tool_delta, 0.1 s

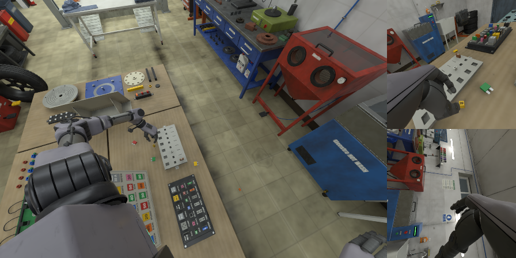R 507 494 -139, 95 30 -3, 19 -52 84, 96, tips 15 -12 123, 26 105 124, 5 106 125, -16 106 122, -40 102 103. L -294 843 375, -11 95 -30, -99 -8 9, 11, tips 15 -28 124, 22 -65 125, 5 -44 74, -11 -40 66, -27 -37 59. Base. Camera 1763, 0 87 49, 100 0 0

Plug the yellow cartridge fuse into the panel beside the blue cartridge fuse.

Rt500500500r500500500 L501500510499499502499t500500500i500500500m500500500r500500500l500500500
